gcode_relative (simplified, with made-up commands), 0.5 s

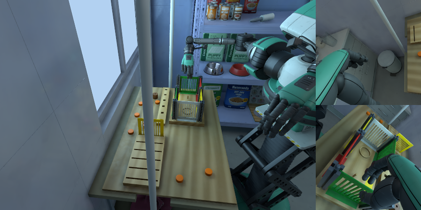R 257 -552 168, 1 5 -100, 41 91 4, 20, tips 15 29 124, 24 64 125, 7 64 125, -10 41 63, -21 39 57. L 349 199 418, 0 0 -100, -98 -18 0, 96, tips 15 12 123, 21 -106 124, 4 -106 125, -13 -107 122, -28 -104 102. Base. Camera 757 485 754, -21 -78 -59, -96 27 -1

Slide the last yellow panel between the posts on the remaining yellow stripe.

T1 G91 G1 X51.1 Y46.9 Z58.5 A0.0 B0.0 C0.0 S19.7
T1 M100 (ring) 0.1 -0.2 0.9
T1 M100 (little) -0.3 -0.2 1.1
